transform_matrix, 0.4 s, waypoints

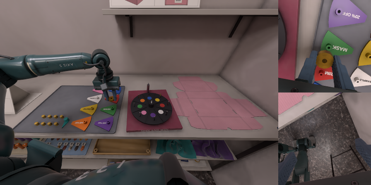R 352 -398 1052, 0 0 -100, 0 -100 0, 110. L 414 261 961, 0 0 -100, -27 96 0, 29. Base. Head 16 40. Camera 111 23 1300, 74 21 -64, 27 -96 0
right matrix: 1.000 -0.001 0.001 0.352 -0.001 -1.000 -0.001 -0.398 0.001 0.001 -1.000 1.052; gripper: 0.110
left matrix: -0.963 -0.270 0.002 0.414 -0.270 0.963 -0.003 0.261 -0.001 -0.004 -1.000 0.961; gripper: 0.029
base: 0.000 0.000 0.000
head: 0.275 0.698

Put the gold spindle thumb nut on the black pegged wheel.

right matrix: 1.000 -0.001 0.000 0.352 -0.001 -1.000 0.000 -0.398 0.000 0.000 -1.000 1.052
left matrix: -0.639 -0.769 0.004 0.457 -0.769 0.639 -0.009 0.148 0.004 -0.009 -1.000 0.961; gripper: 0.000
base: 0.001 0.000 0.000
